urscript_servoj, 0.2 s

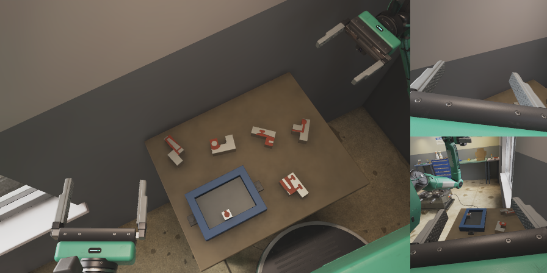R joints 49 24 -11 106 -62 83 -37, 524 -110 336, -18 98 -7, 98 19 8, 110. L joints 28 64 43 129 -90 82 1, 418 440 465, 93 -36 -13, -38 -90 -23, 110. Torso joints 571. Camera 212 288 981, 39 -6 -92, -40 -91 -10
servoj([0.8543, 0.4226, -0.1886, 1.8428, -1.0780, 1.4488, -0.6520]) # right
rq_move(0) # right
servoj([0.4807, 1.1216, 0.7585, 2.2463, -1.5735, 1.4284, 0.0212]) # left
rq_move(0) # left
set_torso([0.571])

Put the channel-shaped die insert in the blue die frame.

servoj([0.8530, 0.4239, -0.1865, 1.8410, -1.0763, 1.4502, -0.6539]) # right
servoj([0.4817, 1.1248, 0.7532, 2.2475, -1.5749, 1.4248, 0.0245]) # left
